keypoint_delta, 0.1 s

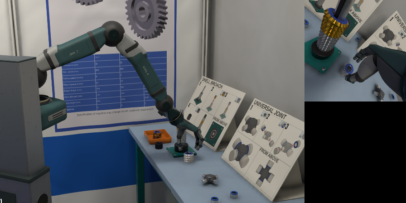R 153 679 1736, 0 100 -2, 97 0 25, 59, tips 15 10 124, 21 84 126, 4 84 126. Camera 746, 0 26 96, 100 1 0

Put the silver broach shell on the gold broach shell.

R501524499509501504492500499t500505500i500496500m500495500
